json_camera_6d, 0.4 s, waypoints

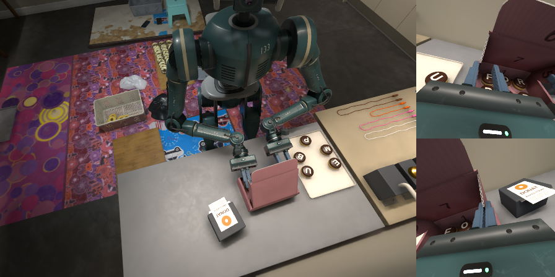R 170 196 838, 18 92 -35, -98 19 -1, 2. L 342 125 867, 31 90 -32, -95 28 -14, 30. Base. Camera 946, -2 -48 -88
{"right": {"position": [0.170, 0.196, 0.838], "rotation": [-0.057, -0.347, -0.936, -0.981, 0.193, -0.011], "gripper": 0.002}, "left": {"position": [0.342, 0.125, 0.867], "rotation": [0.033, -0.343, -0.939, -0.950, 0.281, -0.136], "gripper": 0.030}, "base": [0.000, 0.000, 0.000]}

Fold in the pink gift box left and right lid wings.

{"right": {"position": [0.170, 0.198, 0.841], "rotation": [-0.036, -0.335, -0.942, -0.983, 0.182, -0.027], "gripper": 0.000}, "left": {"position": [0.349, 0.057, 0.822], "rotation": [-0.316, -0.022, -0.949, -0.920, 0.250, 0.301], "gripper": 0.062}, "base": [0.000, 0.000, 0.000]}
